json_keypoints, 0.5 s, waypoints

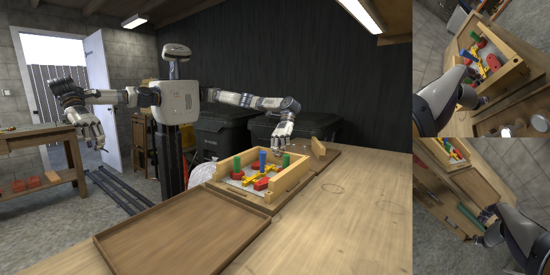R 470 -560 202, -1 0 -100, 94 34 -1, 38, tips 15 20 125, 24 73 125, 7 73 125, -10 40 66, -22 39 60. L 744 119 87, 15 1 -99, -13 99 -1, 30, tips 15 -25 124, 23 -70 126, 6 -70 125, -10 -42 58, -22 -41 52. Base. Camera 1240 -648 384, -78 57 -24, 60 80 -4
{"right": {"points": [470.5, -559.9, 322.1, 442.4, -570.2, 202.3, 497.0, -550.1, 201.9], "thumb": [14.7, 20.0, 124.8], "index": [24.1, 73.1, 125.3], "middle": [6.9, 73.5, 125.3], "ring": [-9.9, 39.9, 66.1], "little": [-21.6, 39.1, 59.6]}, "left": {"points": [726.1, 117.0, 205.8, 741.1, 143.8, 87.0, 747.6, 93.7, 87.3], "thumb": [14.6, -24.5, 124.4], "index": [23.5, -70.1, 125.5], "middle": [6.4, -70.0, 125.0], "ring": [-9.8, -41.5, 57.7], "little": [-21.6, -40.9, 52.1]}, "base": [0.0, 0.0, 0.000]}

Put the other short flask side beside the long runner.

{"right": {"points": [470.3, -559.9, 322.2, 442.4, -570.2, 202.4, 496.6, -550.3, 202.0], "thumb": [14.8, 20.0, 124.8], "index": [24.2, 73.7, 125.3], "middle": [6.8, 73.4, 125.4], "ring": [-9.9, 39.9, 65.9], "little": [-21.2, 39.6, 59.2]}, "left": {"points": [726.1, 116.6, 297.0, 740.9, 145.0, 178.3, 747.8, 91.5, 178.6], "thumb": [14.7, -21.7, 124.3], "index": [23.4, -71.3, 125.5], "middle": [6.4, -71.1, 125.1], "ring": [-9.9, -40.2, 65.5], "little": [-21.8, -39.7, 58.9]}}
